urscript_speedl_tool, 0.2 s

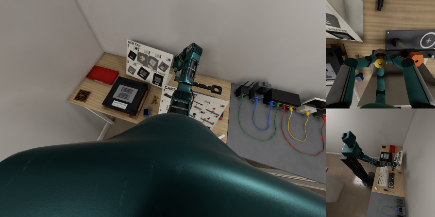R 113 619 542, 1 100 0, 66 -1 -75, 22, tips 0 -20 152, 16 9 152, -17 10 152. Base. Camera 1691, 0 91 41, 100 0 0

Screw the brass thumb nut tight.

speedl(in_tool([-0.004, -0.002, -0.002, 0.00, -0.01, 1.94]), a=5)
rq_move(242)
set_thumb([0.000, 0.000, 0.000])
set_index([-0.001, 0.002, 0.006])
set_middle([0.000, 0.000, 0.000])
set_base([0.000, 0.000, 0.00])
